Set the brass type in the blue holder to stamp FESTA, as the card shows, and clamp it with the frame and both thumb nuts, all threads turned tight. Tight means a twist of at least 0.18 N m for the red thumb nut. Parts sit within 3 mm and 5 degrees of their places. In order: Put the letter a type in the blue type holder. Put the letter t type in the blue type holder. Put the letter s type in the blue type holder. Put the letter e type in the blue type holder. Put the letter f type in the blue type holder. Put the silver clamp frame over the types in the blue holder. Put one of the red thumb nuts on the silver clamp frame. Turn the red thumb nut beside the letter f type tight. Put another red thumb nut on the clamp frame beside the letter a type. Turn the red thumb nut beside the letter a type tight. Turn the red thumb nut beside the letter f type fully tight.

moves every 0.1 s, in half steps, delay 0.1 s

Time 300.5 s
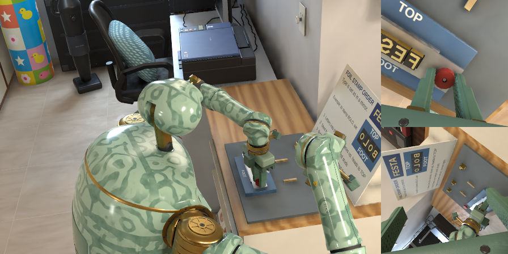C533 R568695501530567569445571455110e556710413 L529762568501600501536500407026e482705624

L502498496500612497500
L502498496501614499500
L502496496501614499500
L502496496500612497500
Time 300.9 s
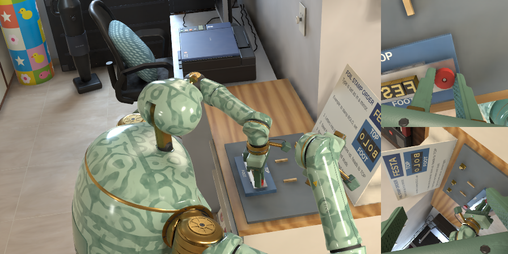C533 R568695501530567569445571455110e556710413 L529762568501600501455501411026e483700624

L502496496500612497500
L502496496500612497500
L502496496500614497500e503470494
L503496494500614497500
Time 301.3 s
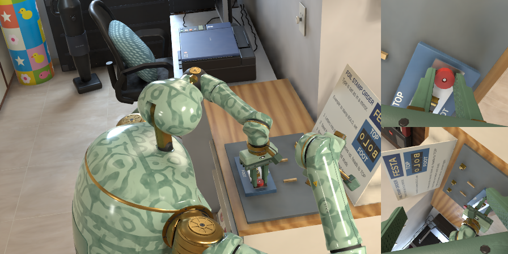C533 R568695501530567569445571455110e556710413 L529762568500600501404501474026e483695623

L503496494500612497500
L503496494500612497500
L503496494499612496500
L503496494499614496500
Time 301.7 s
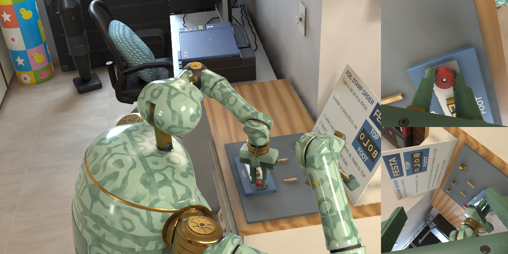C533 R568695501530567569445571455110e555710413 L529763568500600501416499554026e484689622

L503496494499614496500
L503496494499612496500
L503496494500606497500
L503496494500566497500
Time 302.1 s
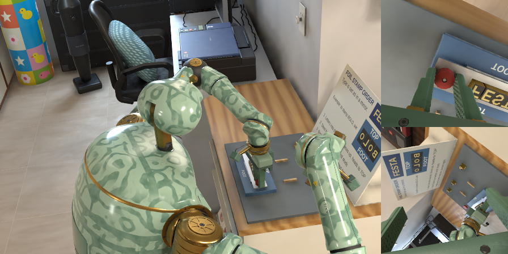C533 R568695501530567569445571455110e555710413 L529763568500600501483499599026e484686621

L503496494500524497500
hold
hold
L503496494499500499510
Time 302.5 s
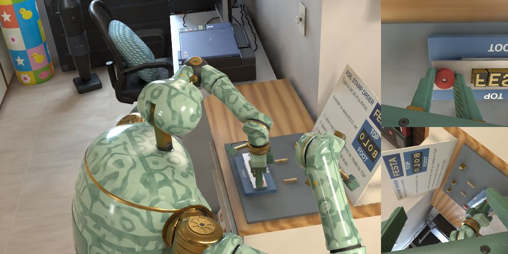C533 R568695501530567569445570455110e555710413 L529763568500600501513499599026e485685621

L503496494499500499507
hold
hold
L499498499499492499500
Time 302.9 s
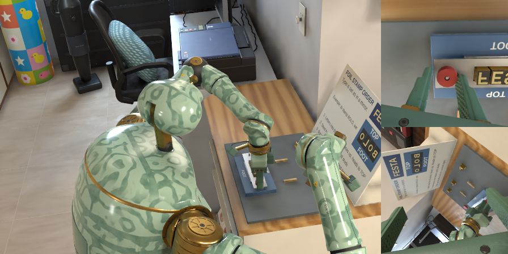C533 R568695501530566569445571455110e555710413 L530762567501600501513499599033e485684620

L499498499500454500500
L499500499500414500500
L499500499499394501500
L497500500499390501500
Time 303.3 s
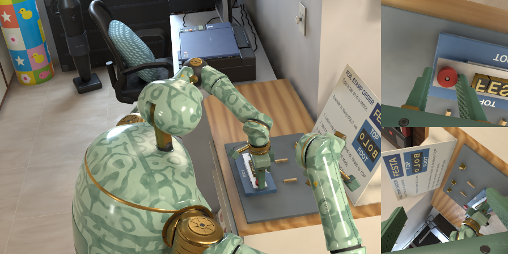C533 R568695501530567569445571455110e555710413 L530762567501600501481499598033e485686621

L499500499499390501500
L499498499499390501500
L499498501499390501500
L500500500500390500500
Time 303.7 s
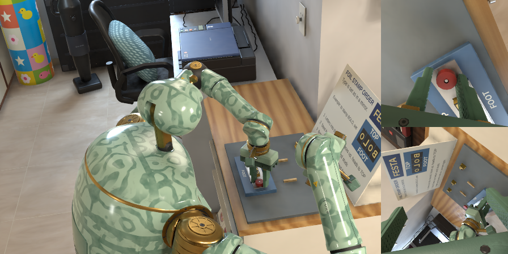C533 R568695501530567569445571455110e555710413 L530762567501600501415500553033e484690622

L499500501500390500500
L499500501500390500500
L499498499500390500500
L499500499499390501500
